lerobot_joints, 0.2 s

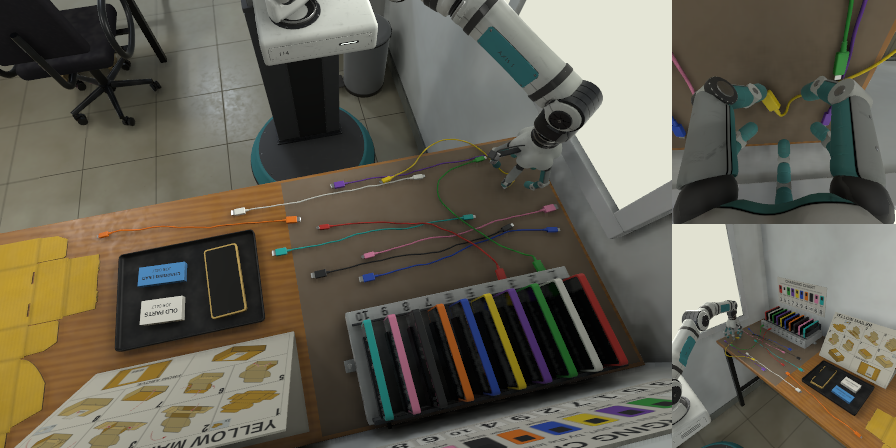R joints -37 61 47 7 71 -92, 621 464 855, -7 10 -99, -59 80 12, 74, tips 0 -45 146, 43 -14 146, 26 36 147, -26 36 147, -42 -14 146. Torso joints 595. Base. Camera 981 -56 1599, -38 6 -92, 20 98 -2
{"j1.pos": -37.1, "j2.pos": 61.1, "j3.pos": 47.5, "j4.pos": 7.4, "j5.pos": 71.3, "j6.pos": -91.8, "grip.pos": 47, "thumb_x.pos": 0.0, "thumb_y.pos": -45.1, "thumb_z.pos": 146.4, "index_x.pos": 42.8, "index_y.pos": -14.0, "index_z.pos": 146.4, "middle_x.pos": 26.4, "middle_y.pos": 36.4, "middle_z.pos": 146.9, "ring_x.pos": -26.4, "ring_y.pos": 36.2, "ring_z.pos": 146.5, "little_x.pos": -42.4, "little_y.pos": -13.9, "little_z.pos": 146.4, "t1.pos": 595.2, "forward.pos": 0.0, "left.pos": 0.0, "turn_left.pos": 0.0}

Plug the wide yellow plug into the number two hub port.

{"j1.pos": -37.3, "j2.pos": 61.7, "j3.pos": 48.0, "j4.pos": 7.5, "j5.pos": 70.2, "j6.pos": -92.8, "grip.pos": 47, "thumb_x.pos": 0.0, "thumb_y.pos": -45.3, "thumb_z.pos": 146.6, "index_x.pos": 42.2, "index_y.pos": -13.4, "index_z.pos": 146.0, "middle_x.pos": 26.6, "middle_y.pos": 36.5, "middle_z.pos": 147.0, "ring_x.pos": -26.6, "ring_y.pos": 36.8, "ring_z.pos": 146.5, "little_x.pos": -43.2, "little_y.pos": -14.5, "little_z.pos": 146.3, "t1.pos": 595.2, "forward.pos": -0.1, "left.pos": 0.0, "turn_left.pos": 0.0}
